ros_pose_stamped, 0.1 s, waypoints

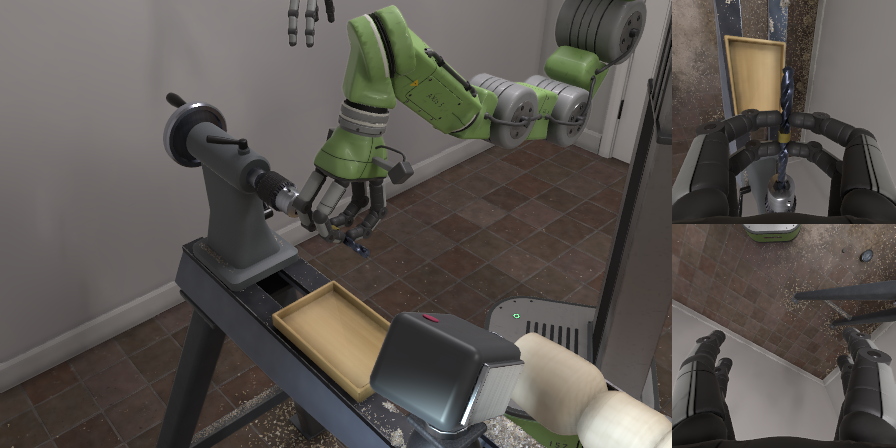R 645 78 1152, 0 0 -100, 0 100 0, 126, tips 18 -74 147, 18 74 147, -18 74 147, -18 -74 147. L 399 738 1116, 18 29 -94, 51 79 35, 5, tips 18 12 129, 18 -10 129, -18 -10 129, -18 11 129. Camera 169 1418 1649, 26 -77 -58, -96 -29 -4
right_pose: {position: {x: 0.6451, y: 0.0776, z: 1.1523}, orientation: {x: 0.000, y: -1.000, z: 0.001, w: 0.001}}
right_gripper: {position: 0.1261}
right_thumb: {thumb_x: 0.0184, thumb_y: -0.0738, thumb_z: 0.1467}
right_index: {index_x: 0.0184, index_y: 0.0736, index_z: 0.1467}
right_middle: {middle_x: -0.0184, middle_y: 0.0736, middle_z: 0.1467}
right_ring: {ring_x: -0.0184, ring_y: -0.0736, ring_z: 0.1467}
left_pose: {position: {x: 0.3992, y: 0.7378, z: 1.1164}, orientation: {x: 0.279, y: 0.944, z: 0.170, w: 0.047}}
left_gripper: {position: 0.0052}
left_thumb: {thumb_x: 0.0180, thumb_y: 0.0116, thumb_z: 0.1287}
left_index: {index_x: 0.0184, index_y: -0.0096, index_z: 0.1295}
left_middle: {middle_x: -0.0184, middle_y: -0.0104, middle_z: 0.1294}
left_ring: {ring_x: -0.0184, ring_y: 0.0109, ring_z: 0.1292}

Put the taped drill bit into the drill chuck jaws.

right_pose: {position: {x: 0.6449, y: 0.0776, z: 1.1522}, orientation: {x: 0.000, y: -1.000, z: 0.000, w: 0.000}}
left_pose: {position: {x: 0.4135, y: 0.7281, z: 1.1173}, orientation: {x: 0.279, y: 0.944, z: 0.170, w: 0.047}}
left_gripper: {position: 0.0000}
left_thumb: {thumb_x: 0.0188, thumb_y: 0.0025, thumb_z: 0.1228}
left_index: {index_x: 0.0184, index_y: 0.0033, index_z: 0.1217}
left_middle: {middle_x: -0.0174, middle_y: 0.0047, middle_z: 0.1204}
left_ring: {ring_x: -0.0184, ring_y: -0.0051, ring_z: 0.1191}
